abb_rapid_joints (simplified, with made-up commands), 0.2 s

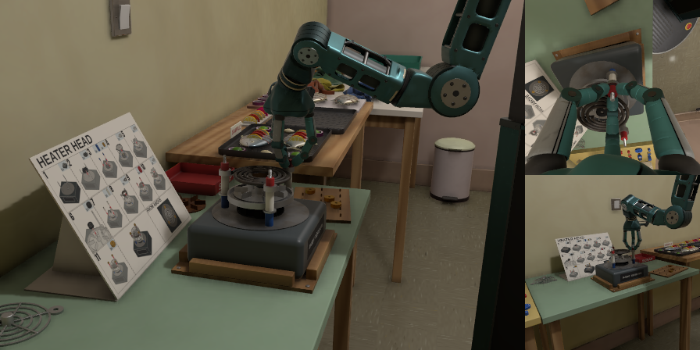R joints 26 7 107 -33 -90 -130, 387 -213 185, 0 0 -100, -12 99 0, 11, tips 0 -14 152, 13 7 152, -11 6 152. Torso joints 839. Base. Camera 908 832 517, -39 -87 -30, -91 40 1
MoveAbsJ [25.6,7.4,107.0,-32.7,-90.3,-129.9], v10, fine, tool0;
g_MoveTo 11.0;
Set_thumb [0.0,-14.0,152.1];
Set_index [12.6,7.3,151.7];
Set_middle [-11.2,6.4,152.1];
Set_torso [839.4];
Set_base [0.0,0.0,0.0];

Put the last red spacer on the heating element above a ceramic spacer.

MoveAbsJ [25.6,7.5,107.3,-32.6,-90.6,-130.1], v10, fine, tool0;
g_MoveTo 12.6;
Set_thumb [0.0,-15.5,152.2];
Set_index [13.6,7.7,151.7];
Set_middle [-11.4,6.8,152.3];
Set_base [0.1,0.0,0.0];
